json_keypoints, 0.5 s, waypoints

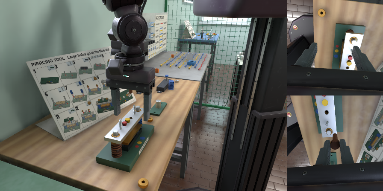R 343 -75 222, 0 0 -100, 85 -52 0, 19. L 365 109 183, 0 0 -100, 85 -52 0, 72. Base. Camera 422 571 427, -17 -90 -39, -98 19 0
{"right": {"points": [342.9, -75.0, 342.5, 326.6, -64.6, 222.5, 359.5, -84.9, 222.5]}, "left": {"points": [364.9, 109.1, 302.8, 403.8, 85.0, 182.7, 325.4, 132.9, 182.8]}, "base": [0.0, 0.0, 0.000]}

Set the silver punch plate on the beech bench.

{"right": {"points": [320.5, -227.4, 353.5, 311.5, -222.2, 233.6, 328.5, -232.6, 233.5]}, "left": {"points": [362.9, -1.0, 287.0, 401.9, -25.0, 166.9, 323.5, 22.9, 167.0]}, "base": [-0.1, -0.1, 0.000]}
